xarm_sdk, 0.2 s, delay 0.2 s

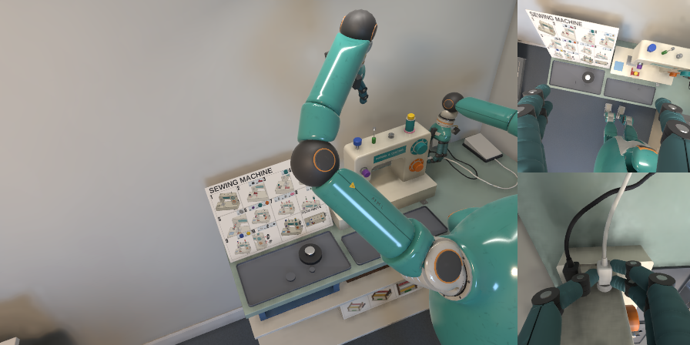R 595 -234 115, -4 29 -95, -100 -3 4, 11, tips 0 -13 144, 12 15 146, -12 15 146. L 424 230 599, 27 6 -96, 14 -99 -2, 126, tips 0 75 145, 12 -74 147, -12 -74 147. Base. Camera -320 598 1136, 75 -12 -65, -30 -94 -17
right.set_servo_cartesian([594.8, -233.6, 115.0, 177.7, 17.1, -89.0])
right.set_gripper_position(75)
right.move_thumb(0.0, -13.2, 144.0)
right.move_index(11.5, 15.3, 145.9)
right.move_middle(-11.5, 14.8, 146.0)
left.set_servo_cartesian([424.4, 230.5, 599.4, -178.5, -16.2, 7.8])
left.set_gripper_position(850)
left.move_thumb(0.0, 75.1, 145.4)
left.move_index(11.5, -74.1, 146.5)
left.move_middle(-11.5, -74.1, 146.5)
base.move(0.0, 0.0, 0.0)

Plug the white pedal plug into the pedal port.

right.set_servo_cartesian([594.8, -235.7, 114.1, 177.7, 17.0, -89.2])
right.set_gripper_position(109)
right.move_thumb(0.0, -15.4, 144.3)
right.move_index(11.5, 17.0, 146.0)
right.move_middle(-11.5, 16.6, 146.2)
left.set_servo_cartesian([424.3, 230.2, 599.4, -178.5, -16.2, 7.8])
base.move(0.0, -0.1, 0.0)
